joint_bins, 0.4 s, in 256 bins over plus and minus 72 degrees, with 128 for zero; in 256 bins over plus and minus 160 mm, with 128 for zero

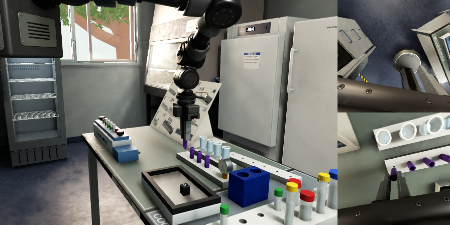R joints 83 64 -119 104 -55 -12 -7, 405 -462 89, 1 0 -100, -72 -70 0, 15. L joints -34 145 30 103 -60 37 144, 504 384 452, 0 0 -100, 0 -100 0, 110. Torso joints 863. Base. Camera -502 -669 362, 94 28 -20, 29 -96 0

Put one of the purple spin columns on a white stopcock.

143 123 137 144 106 134 150 19 127 128 128 127 128 128 128 255 128 128 128 128
